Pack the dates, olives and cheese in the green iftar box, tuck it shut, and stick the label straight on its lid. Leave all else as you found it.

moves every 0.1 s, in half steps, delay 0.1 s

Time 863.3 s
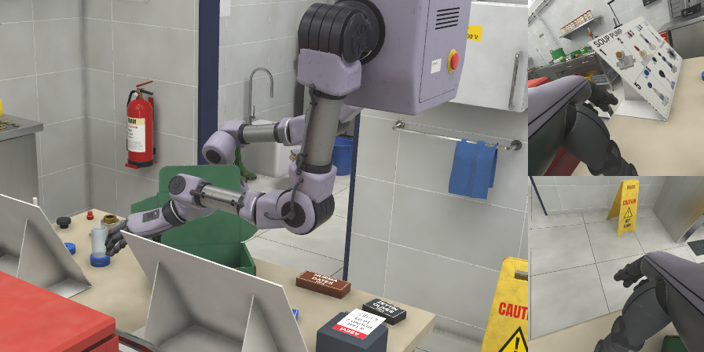C517 R480677742462590522591531529096t515488623i526605624m505606625r484606622l460602603e545597695 L430671650471593523595526517096t515512623i526395624m505394625r484394622l460398603e526617586

hold
L497492495501498504500t500497501i500503501m500504500r500504500l501503501
L493480491503494509500t500493501i499507501m500507500r501507500l501505503
L487458480504490515500t500490501i499510501m500510500r501510500l501507503
L481438469504484523500t500489500i499510500m500510500r501510500l501506503
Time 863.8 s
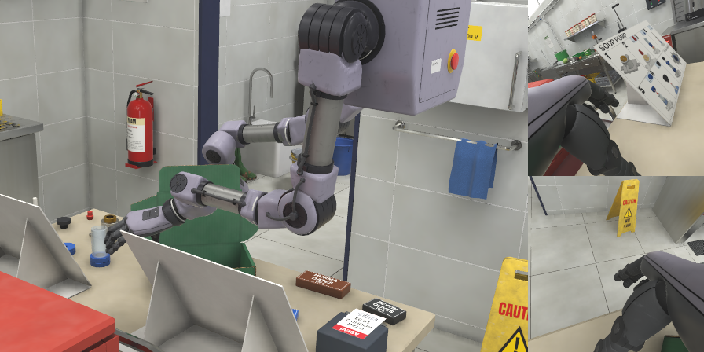C517 R480677742463590522591531529096t515488623i526605624m505606625r484606622l460602603e545597695 L428666648465591523593531521088t515505624i525403626m505401625r485401622l461403606e528617585

L478422458507480530500t500490500i499509500m500511500r501510500l501505502
L479410454509478534500t500490500i499510500m500511500r501510500l501506502
L480408450509480536500t500490500i499510500m500511500r501511500l502508502
L480408450509480536500t500489500i499510500m500510500r501511500l502509501
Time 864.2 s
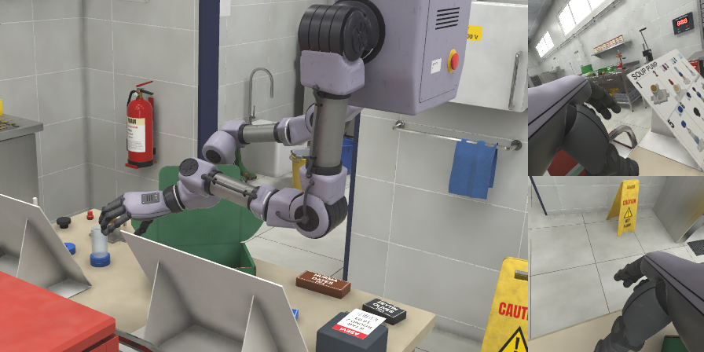C517 R480677742463590522591531529096t515488623i526605624m505606625r484606622l460602603e545597695 L423649639442579522580549535062t515492624i524415626m505415625r486415622l463411609e534617583

L478408450509480536500t500495500i500505500m500503500r501506500l502509501
L476410450509480536500t500489499i500505499m500503499r500505500l502508500
L474410449506480537500t500501500i500502500m500502500r500501500l500501500
L476410450506480539500t500499500i500503500m500505500r500503500l500502500
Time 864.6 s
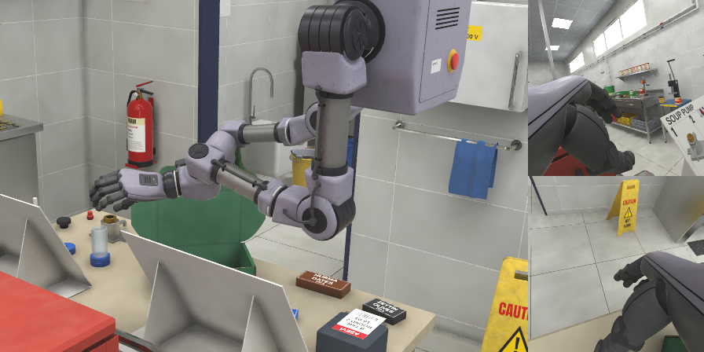C517 R480677742462590522591531529096t515488623i526605624m505606625r484606622l460602603e545597695 L417629628422560517560564548046t515482624i523423625m505421625r486422622l465421609e536618582

L479410452506482541500t500496500i500503500m500501500l501503500
L481408454505484543500t501478496i499511498m500504499l501503500
L483410457503486545500t499500500i500501500m500501500l500501500
L484410459498488548500t500506501
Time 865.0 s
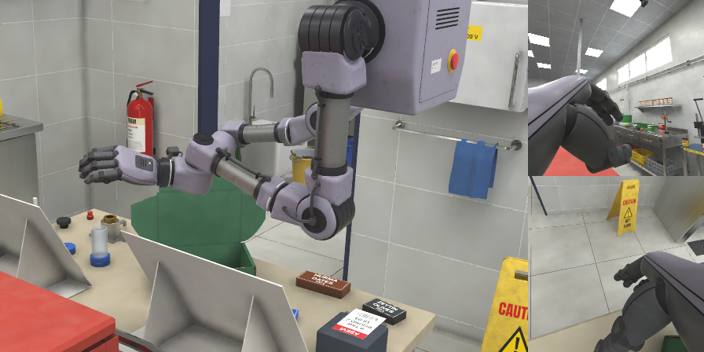C517 R480677742462590522591531529096t515488623i526605624m505606625r484606622l460602603e545597695 L412607617405530508529577557034t515475623i523428625m505425625r487424622l466423609e535617582

L488416462492492549500
L490424464486498550500i500498500
L491438466478504549500t500501500
L489448468468510546500
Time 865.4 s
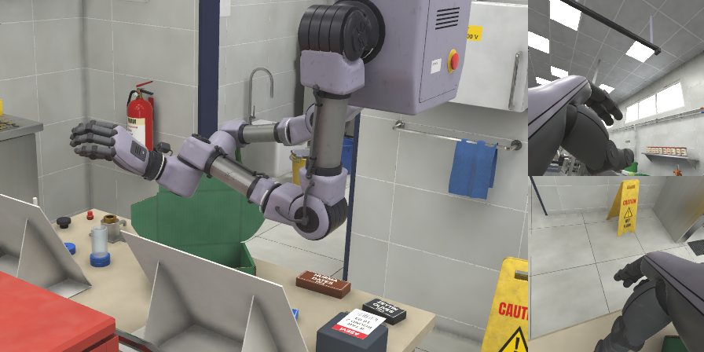C517 R480677742462590522591531529096t515488623i526605624m505606625r484606622l460602603e545597695 L410591610400497508501588547042t515482625i523425625m505424625r487424622l466423609e531618580

L487460468462512538500
L484468463454514533500
L484474463453514529500
L485478467454516525500
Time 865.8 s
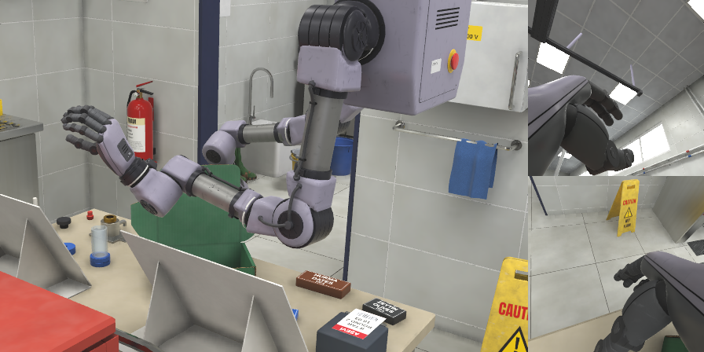C517 R480677742462590522591531529096t515488623i526605624m505606625r484606622l460602603e545597695 L407584603405479522483597518043t515482624i523425625m505424625r487424622l466423609e522616563

L487484478463514518500
L490490484474510512500
L495494493487506506500
L498498498493502503500
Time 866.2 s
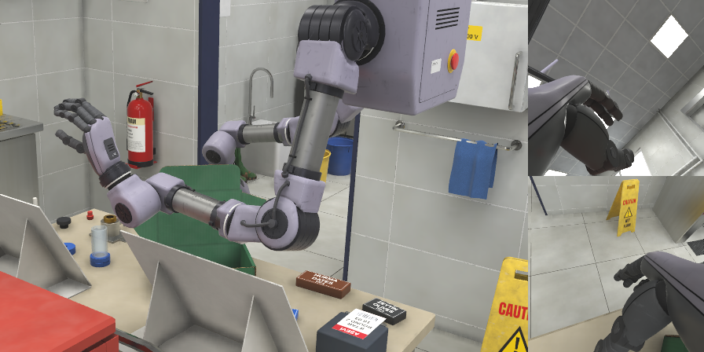C517 R480677742462590522591531529096t515488623i526605624m505606625r484606622l460602603e545597695 L405581601408476532476597504043t515482624i523425625m505424625r487424622l466423609e516613552

hold
hold
hold
B501498501
B502492504
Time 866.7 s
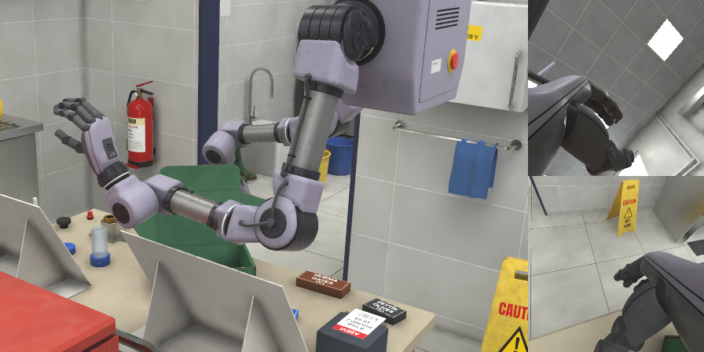C517 R480677742463590522591531529096t515488623i526605624m505606625r484606622l460602603e545597695 L405581601409476532475597503043t515482624i523425625m505424625r487424622l466423609e516613552

B504483508
B506474512
B508466515
B510457519
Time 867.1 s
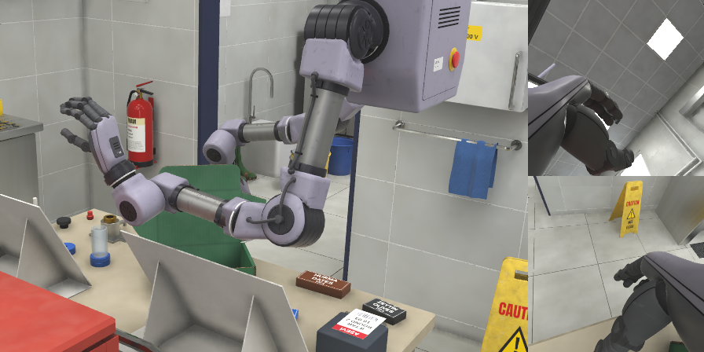C517 R479677749462590521590531532096t515488623i526605624m505606625r484606622l460602603e546597704 L409581605408476530475597502043t515482624i523425625m505424625r487424622l466423609e521613559

B512450522
B513445525
B515439528
B516436530
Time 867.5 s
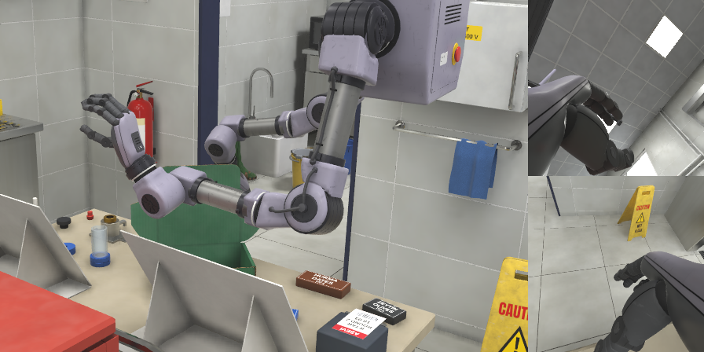C517 R477677766460590518587530539096t515488623i526605624m505606625r484606622l460602603e547597723 L419582617405476522475597500043t515482624i523425625m505424625r487424622l466423609e533613577

B517432532
B518429533
B518428533
B519428533
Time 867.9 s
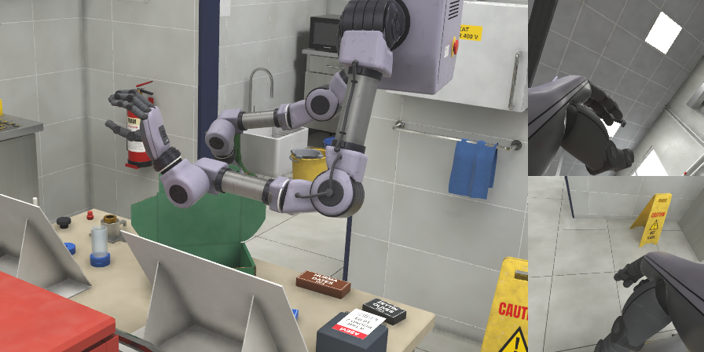C517 R473677783459590515583530546096t515488623i526605624m505606625r484606622l460602603e546597749 L428581629404476514475597498043t515482624i523425625m505424625r487424622l466423609e546613602

B518429533
B518431532
B516435530
B515440528
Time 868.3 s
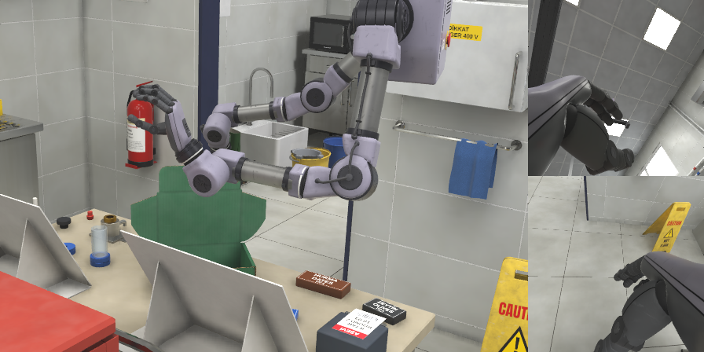C517 R467677803458590510578530554096t515488623i526605624m505606625r484606622l460602603e543597774 L437581646403476504476597495043t515482624i523425625m505424625r487424622l466423609e556613628

B514443526
B513449523
B511456520
B508464517
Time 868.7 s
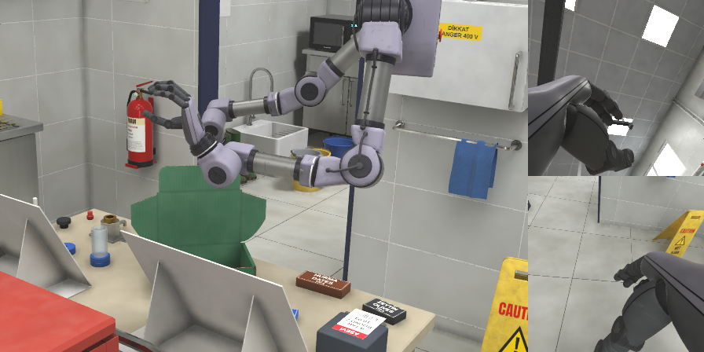C517 R462677815457590508575530559096t515488623i526605624m505606625r484606622l460602603e539597793 L441582656403476498476597494043t515482624i523425625m505424625r487424622l466423609e562613648

B506471513
B504480509
B503489505
hold
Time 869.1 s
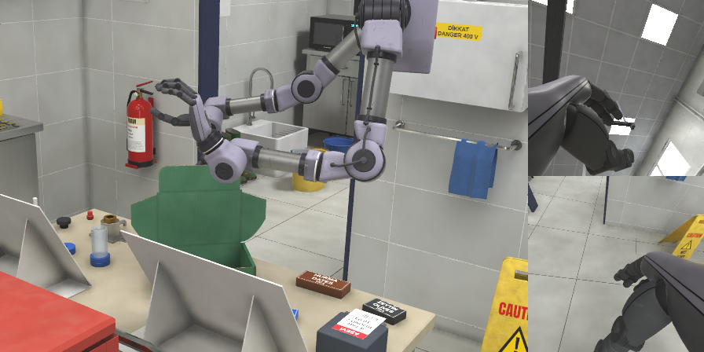C517 R460677820457590507573530561096t515488623i526605624m505606625r484606622l460602603e538597801 L444582661403476496476597493043t515482624i523425625m505424625r487424622l466423609e565613657

hold
hold
hold
hold
L504506501494500499500
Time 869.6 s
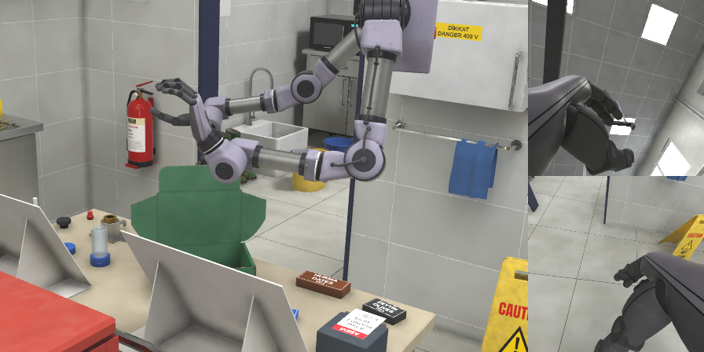C517 R459677820457590507573531561096t515488623i526605624m505606625r484606622l460602603e537597800 L444581661403476496476597493043t515482624i523425625m505424625r487424622l466423609e564613656

L508512501488498500500
L514522502478498501500
L518532503470498499500
L523540506462500498500
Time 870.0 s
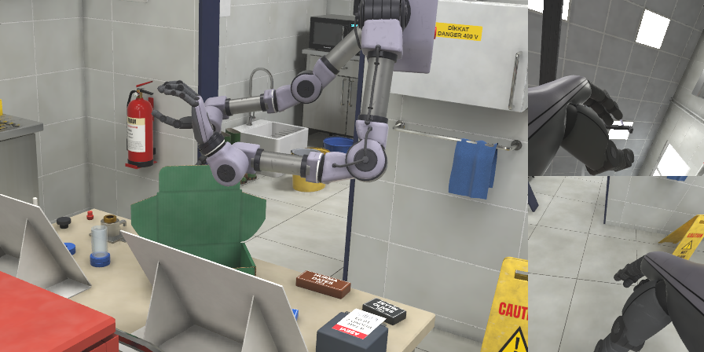C517 R459677820457590507573531561096t515488623i526605624m505606625r484606622l460602603e537597801 L446585661403475497476595482043t515482624i523425625m505424625r487424622l466423609e567612654

L525542508460502498500
L527544510460504500500
L526544512462506500500
L524544512462508500500
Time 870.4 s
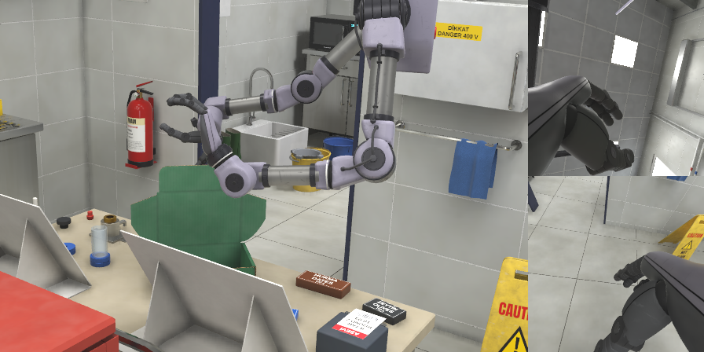C517 R459677820457590507573531561096t515488623i526605624m505606625r484606622l460602603e537597801 L452594664403476506476585454043t515482624i523425625m505424625r487424622l466423609e570610649

L522540512462510500500
L519534509462512500500
L519532509462512498500
L521536507462514498500
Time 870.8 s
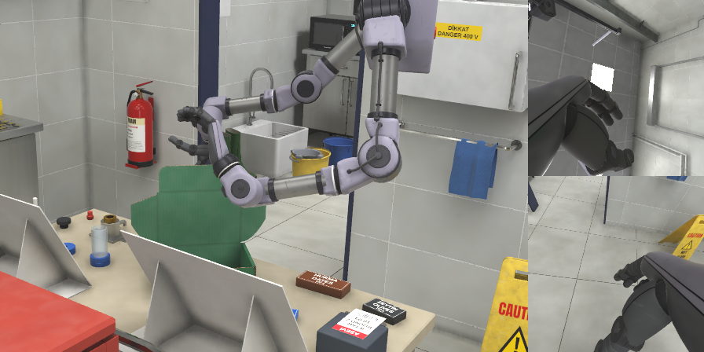C517 R459677820457590507573531561096t515488623i526605624m505606625r484606622l460602603e537597801 L456602667404480519472570434043t515482624i523425625m505424625r487424622l466423609e572607643

L523540506462516498500
L523542506462516498500
L523542506464516498500
L523540508464518498500
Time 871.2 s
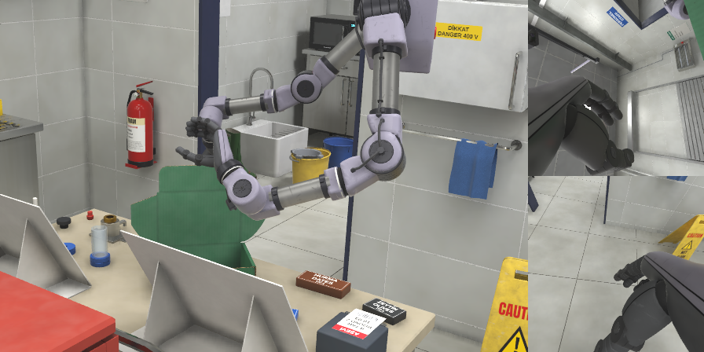C517 R459677820457590507573531561096t515488623i526605624m505606625r484606622l460602603e537597801 L461610668406487532466553422043t515482624i523425625m505424625r487424622l466423609e572604637

L523538510466520499500
L522538512466522499500
L522540512466522499500
L523542508466522497500
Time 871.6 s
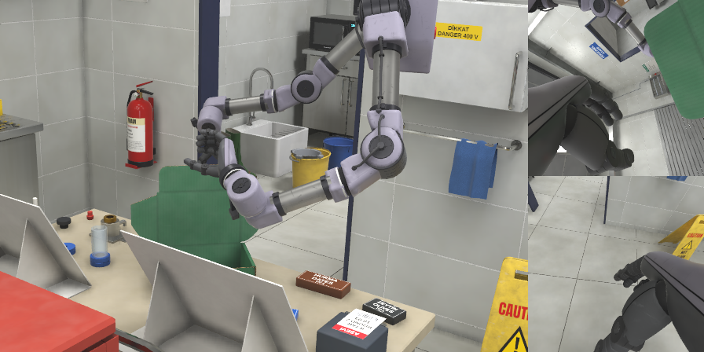C517 R459677820457590507573531561096t515488623i526605624m505606625r484606622l460602603e537597801 L466620671413498549453530417043t515482624i523425625m505424625r487424622l466423609e570601633

L525544506466524497500
L527546506466524495500
L527546508468524495500
L527548510468526495500
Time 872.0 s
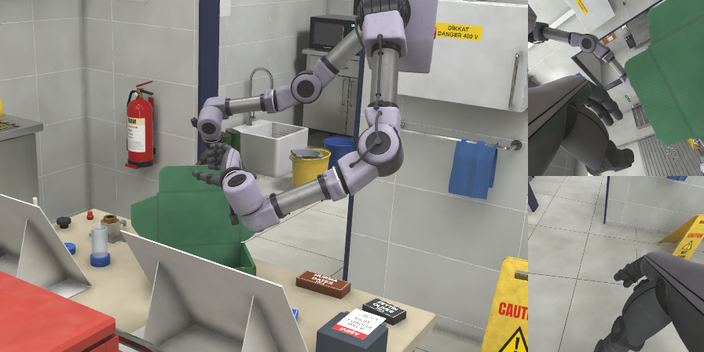C517 R459677820457590507573531561096t515488623i526605624m505606625r484606622l460602603e537597801 L471628673420511560442514420043t515482624i523425625m505424625r487424622l466423609e568599630

L528548513468528495500
L527550510469526493500
L529552511469526493500
L531552511471526491500
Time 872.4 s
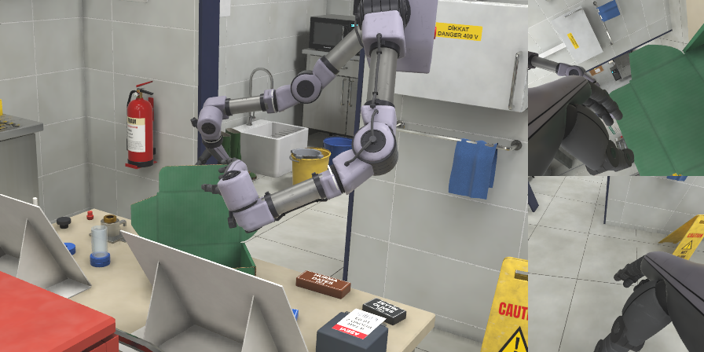C517 R460677820457590507573531561096t515488623i526605624m505606625r484606622l460602603e537597801 L479641676435530569427498432043t515482624i523425625m505424625r487424622l466423609e564599631

L531552511471526489500
L532558513471528489500
L530556515471528489500
L532558515472526487500
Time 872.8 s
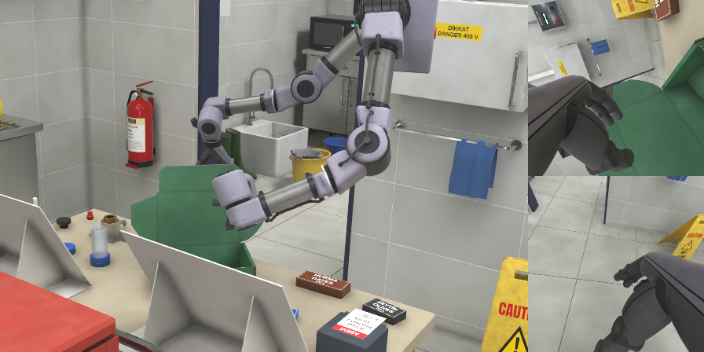C517 R459677820457590507573531561096t515488623i526605624m505606625r484606622l460602603e537597801 L485652678449546572416491446043t515482624i523425625m505424625r487424622l466423609e561601634

L530558513472524485500
L532562515473524481500
L532562515473524480500
L530558517475522480500
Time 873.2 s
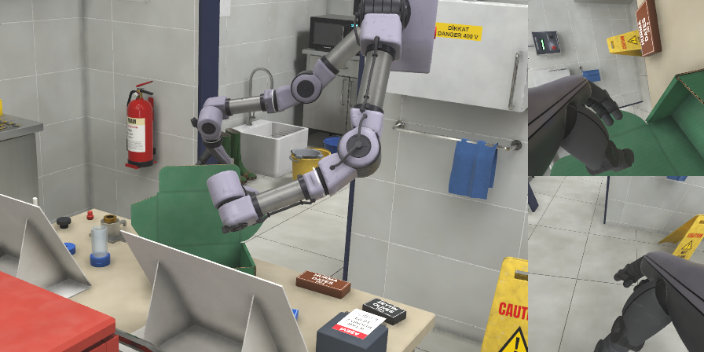C517 R459677820457590507573531561096t515488623i526605624m505606625r484606622l460602603e537597801 L493667681470567568406493466043t515482624i523425625m505424625r487424622l466423609e556604641

L528550515477518480500
L522538512480514483500
L515522506488510488500
L508510503493506495500
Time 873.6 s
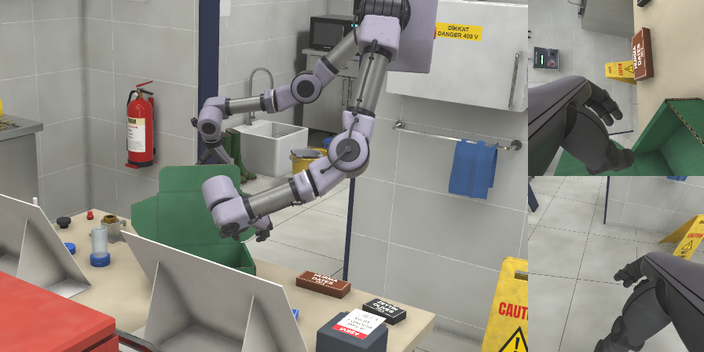C517 R459677820457590507573531561096t515488623i526605624m505606625r484606622l460602603e537597801 L498675683484577561403499476043t515482624i523425625m505424625r487424622l466423609e552607647

hold
hold
hold
L497512504t500498500i500501500m500501500r500502500l500501500
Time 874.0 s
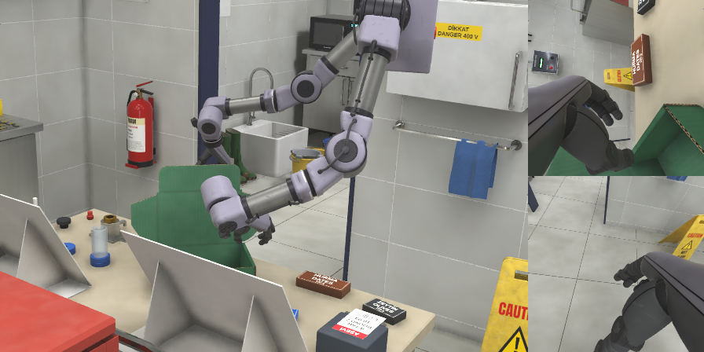C517 R459677820457590507573531561096t515488623i526605624m505606625r484606622l460602603e537597801 L499676683486579560402500478043t515482624i523425625m505424625r487424622l466423609e552607647

L497526508500498500500t500496500r500504500l501504500
L497544516t500490499i500505500m500502500
L499556518t500498500i500502500m500502500l500501500
L497558518t500498500i500505500m500504500r500504500l501503500
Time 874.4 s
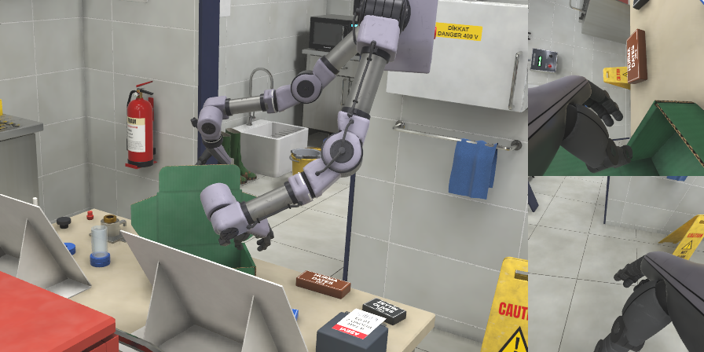C517 R459677820457590507573531561096t515488623i526605624m505606625r484606622l460602603e537597801 L499686686486579560403500477034t515476624i523428625m505427625r487428622l466427609e549608652

L497552516500500500500t500498500i500504500m500504500r500504500l501504500
L500544512i500504500m500504500l501504500
L501538508t500499500i500501500m500500501
L499526506t500493498i500504499m500501499r500501500l500501500
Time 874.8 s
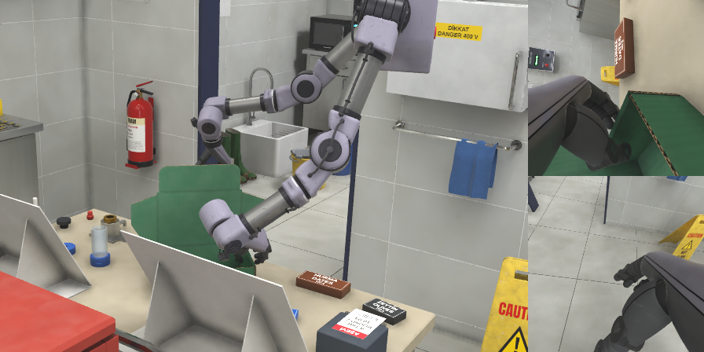C517 R460677820457590507573531561096t515488623i526605624m505606625r484606622l460602603e537597801 L498694688486579560403500477028t515474624i522432625m505430625r487432622l467431609e543608658

L499518504t499500500i500501500m500502500
Lt500496499i500503499
Lt501491498i500505499m500503500
Lt500503501i500498501m500499500
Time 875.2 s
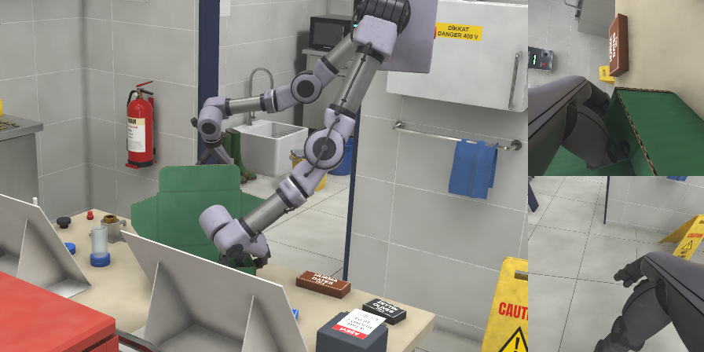C517 R459677820457590507573531561096t515488623i526605624m505606625r484606622l460602603e537597801 L498696689486579560403500477017t516466622i522437624m505433625r487432622l467431609e541608659

Lt500504501i500498501m500501500r500502500l500502500
Lt499502502i500501501m500504501r500505500l501505500
Li500505500m500505500l501505500
Lt500496500i500505500m500505500r500505500l501505500
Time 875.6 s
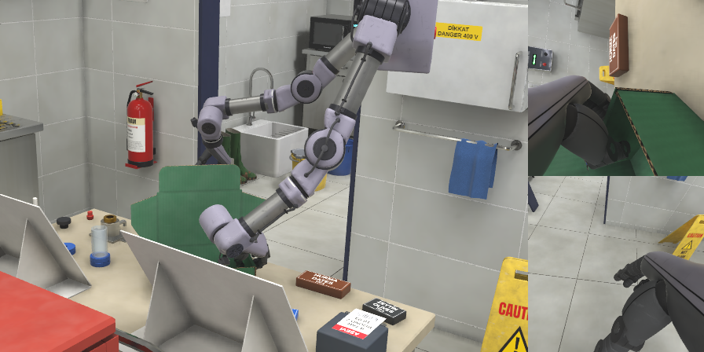C517 R459677820457590507573531561096t515488623i526605624m505606625r484606622l460602603e537597801 L498696689486579560403500477019t515470625i522437626m505436626r488436622l468435609e541608659

Lt500495500i499506500m500506500r500505500l501505500
Lt500495500i500505500m500505500r500505500l501506500
Lt500496500i499506500m500506500r500505500l501506500
Lt500495500i499506500m500506500r500505500l501506500
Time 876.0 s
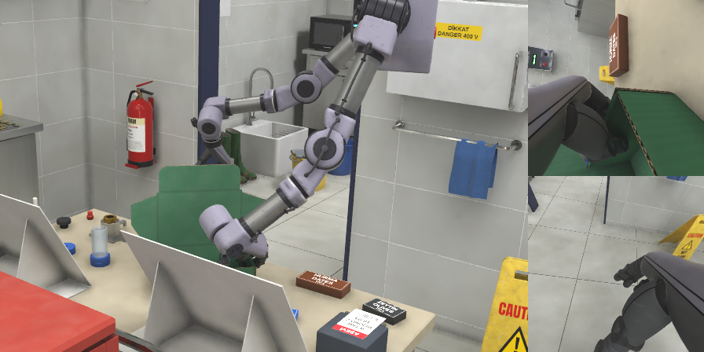C517 R460677820457590507573531561096t515488623i526605624m505606625r484606622l460602603e537597801 L498696689486579560403500477008t515466625i521443626m505443626r488443622l470443610e541608659

Lt500500499i500501500m500503500r500501500l501506500
Lt501490497i500504498m500501499r500502499
Lt502482493i499508496m500503497r500503499
Lt503476491i499511495m500505497r500503499
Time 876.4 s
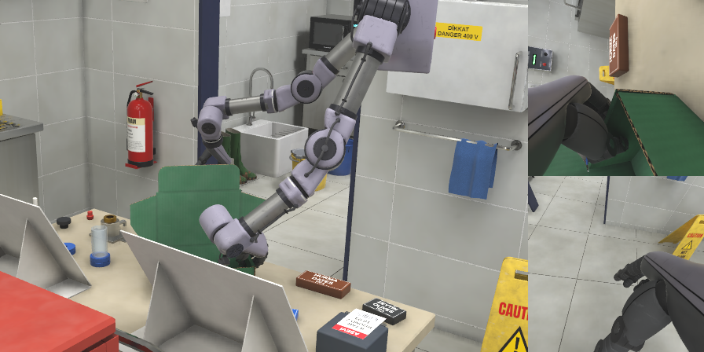C517 R459677820457590507573531561096t515488623i526605624m505606625r484606622l460602603e537597801 L498696689486579560403500477005t515464624i521444625m505443625r488444622l471448610e541608659

hold
Lt503479492r500504499
Li499511496
Lr500504498
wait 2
L499500504500496500500
L498500510500490500500
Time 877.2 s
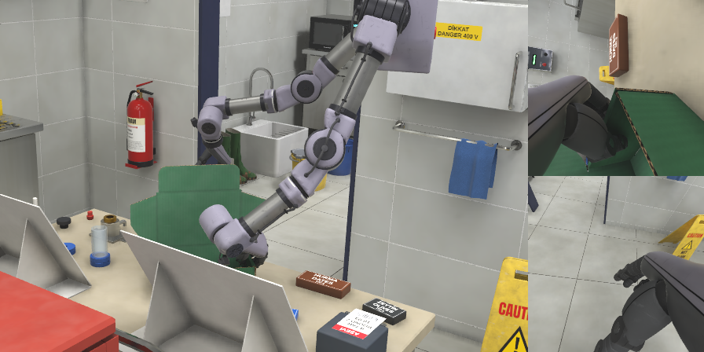C517 R459677820457590507573531561096t515488623i526605624m505606625r484606622l460602603e537597801 L498696689486579560403500477005t515464624i521444625m505444625r488444622l471448610e541608659

L495502517500482500500
L494502525500476500500
L493500529500470500500
L493500533500468500500
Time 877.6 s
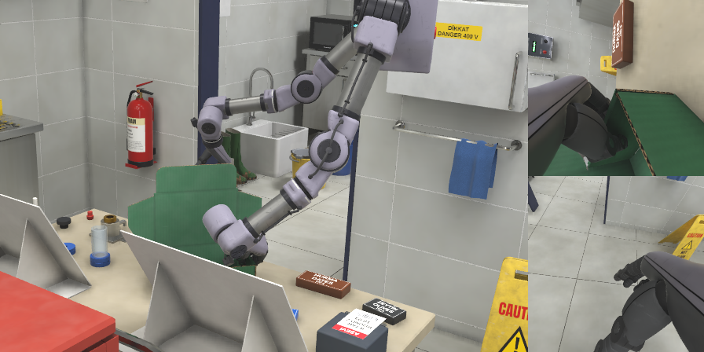C517 R459677820457590507573531561096t515488623i526605624m505606625r484606622l460602603e537597801 L497696694476579557408500461005t514464624i521445625m505443625r488443622l471448610e546610659

L491500533502468500500
L489500533502468502500
L487500530500468500500
L485500528500468500500
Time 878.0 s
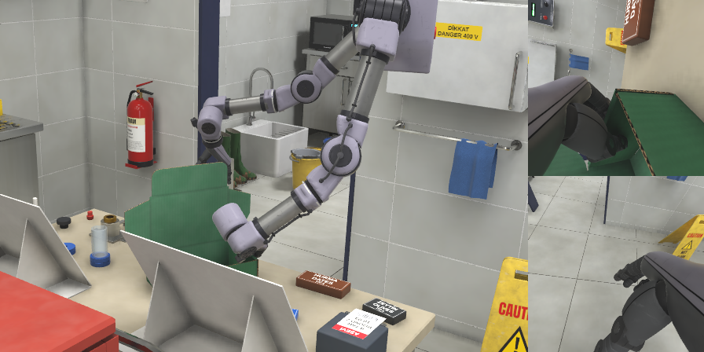C517 R459677820457590507573531561096t515488623i526605624m505606625r484606622l460602603e537597801 L495696699465579551417500444005t514464624i521445625m505444625r488443622l471448610e553612661

L481500529500466500500
L483500528500468500500
L481500527500468500500
L480500525502468502500
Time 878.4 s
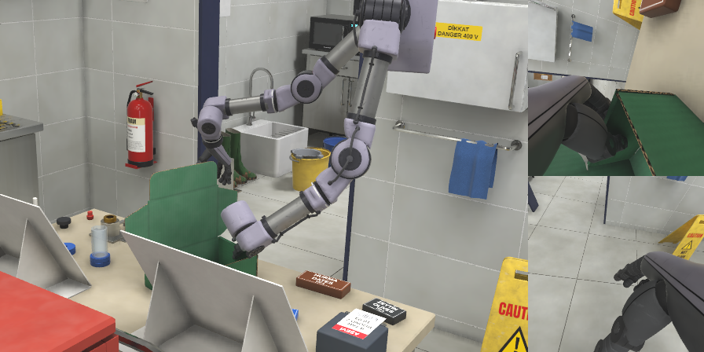C517 R459677820457590507573531561096t515488623i526605624m505606625r484606622l460602603e537597801 L490696706454579540434500425005t514464624i521445625m505444625r488443622l471448610e559614663

L478500523502466502500
L476500521500468500500
L474500522500468500500
L472500522500468500500
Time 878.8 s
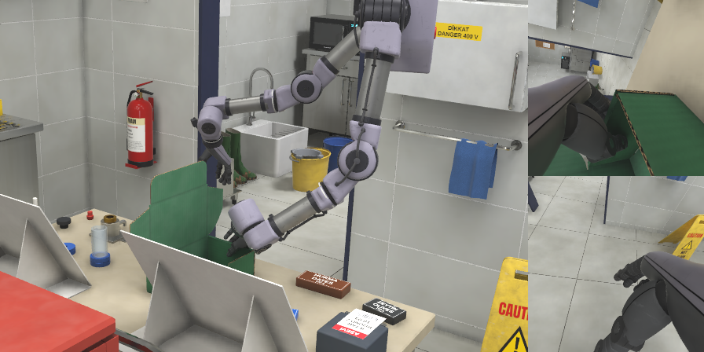C517 R460677820457590507573531561096t515488623i526605624m505606625r484606622l460602603e537597801 L485696709447579530451500413005t514464624i521445625m505444625r488443622l471448610e562615667

L475500518500468500500
L473500516500468502500
L470500513500466502500
L470500513500468500500
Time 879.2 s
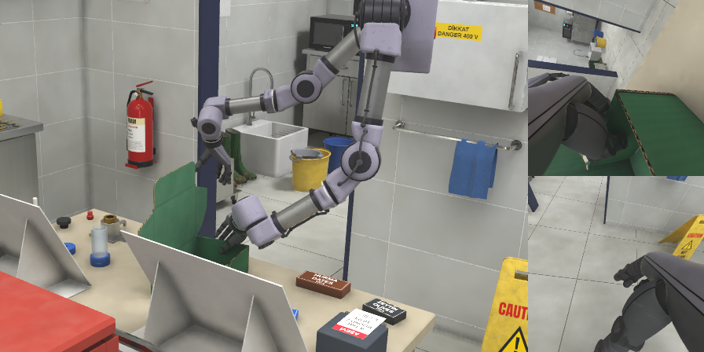C517 R459677820457590507573531561096t515488623i526605624m505606625r484606622l460602603e537597801 L480696713441579517472500404005t514464624i521445625m505444625r488443622l471448610e565617671

L468500511500468500500
L468500511500468502500
L470500509500468502500
L468500507500468500500
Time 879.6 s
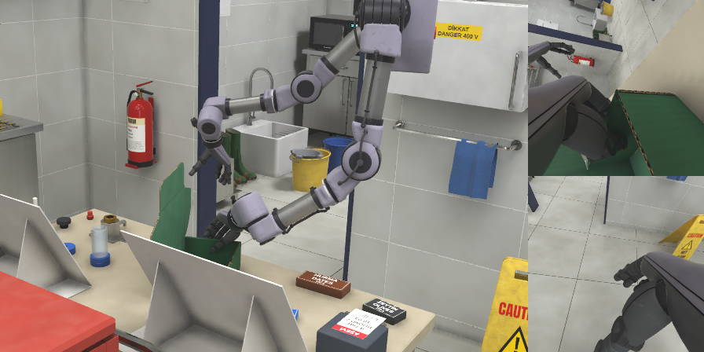C517 R460677820457590507573531561096t515488623i526605624m505606625r484606622l460602603e537597801 L472696714438579502497500400005t514464624i521445625m505444625r488443622l471448610e565617675

L467500505500466500500
L467500501500468500500
L469500501500470500500
L472500500500472500500
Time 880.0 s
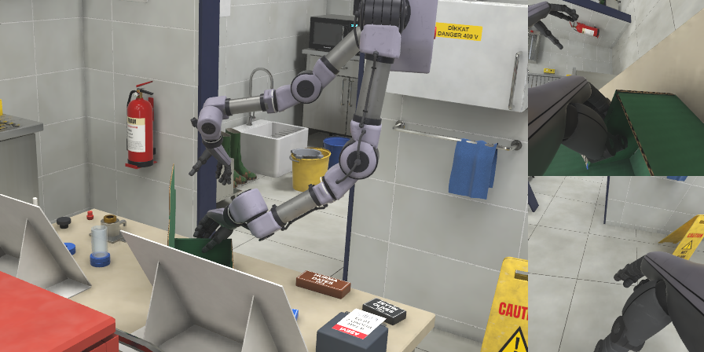C517 R460677820457590507573531561096t515488623i526605624m505606625r484606622l460602603e537597801 L466696715440579488519500402005t514464624i521445625m505444625r488443622l471448610e563617680

L478500501500478502500
L486500502500486502500t503484495i499508497m500504498r500503499
L492500501500492500500t501495498i500503499m500501499r500501500
Lt500501500i500499500m500499500r500499500
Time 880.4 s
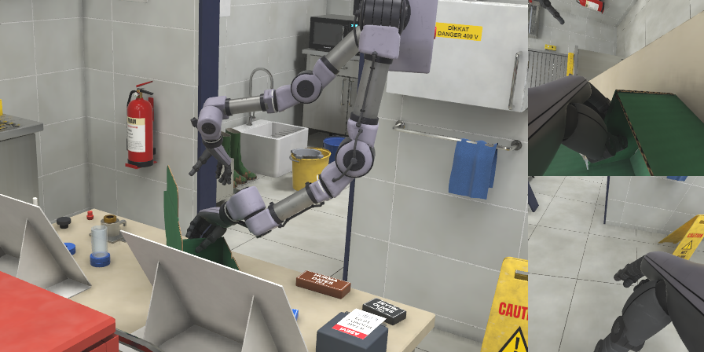C517 R459677820457590507573531561096t515488623i526605624m505606625r484606622l460602603e537597801 L462696715441579481531500405005t514464624i521445625m505443625r488443622l471448610e562617682

Ll500499500
Li500499500m500499500r500499500l500498500
Lt500500499i500499500m500499500r500499500
Lt500502500i500497500m500497500r500497500l499496500
Lt501507500i501492500m500494500r499494500l499495500
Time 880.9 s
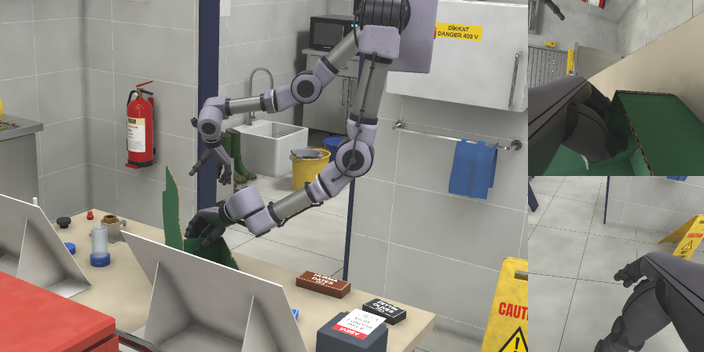C517 R459677820457590507573531561096t515488623i526605624m505606625r484606622l460602603e537597801 L462696714441579481531500405010t514467624i521442626m505441625r488441622l470446610e562617682

Lt501509500i501490500m500491500r499491500l497488500
Li501492500
Lt500503500
Lm500498500r500498500l499495500
